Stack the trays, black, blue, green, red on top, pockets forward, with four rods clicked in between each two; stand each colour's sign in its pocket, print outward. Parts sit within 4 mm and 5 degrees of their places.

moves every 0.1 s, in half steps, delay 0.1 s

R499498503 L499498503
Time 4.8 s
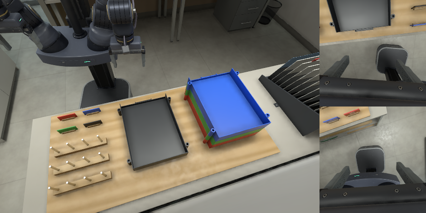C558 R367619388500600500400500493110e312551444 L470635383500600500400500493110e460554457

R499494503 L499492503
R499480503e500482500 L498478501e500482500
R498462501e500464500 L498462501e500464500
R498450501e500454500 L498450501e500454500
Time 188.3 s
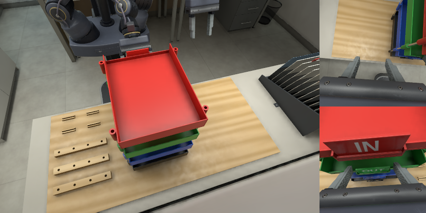C558 R483629369519571432404500473096e429547460 L543605393512591460404500471059e509537489

R479466566
R479466564
R481470555
R486478540
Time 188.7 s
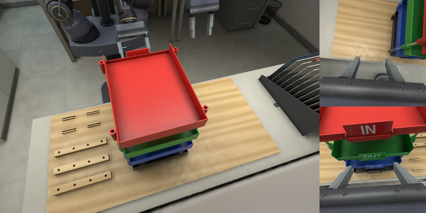C558 R478621383519571432404500473096e420542472 L543605393512591460404500471059e509537489

R490486528
R495492515
R497496507
hold
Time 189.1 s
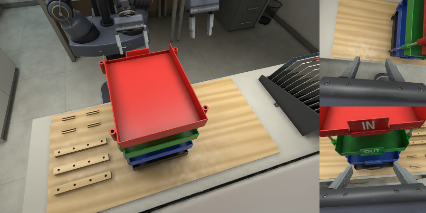C558 R477620386519571432404500473096e417541475 L543605393512591460404500471059e509537489

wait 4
R499500503
hold
hold
R497498502
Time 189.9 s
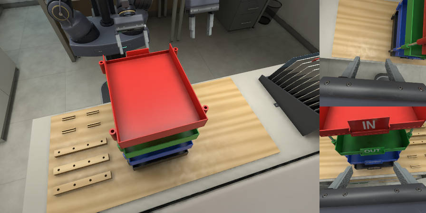C558 R478620386519571432404500473096e417541475 L543605393512591460404500471059e509537489

hold
hold
hold
hold
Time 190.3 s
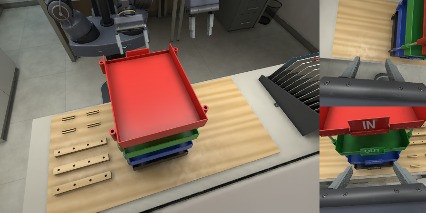C558 R478620387519571432404500473096e417541475 L543605393512591460404500471059e509537489

hold
hold
hold
hold
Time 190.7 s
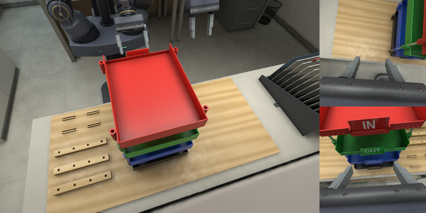C558 R478620387519571432404500473096e417541475 L543605393512591460404500471059e509537489

done
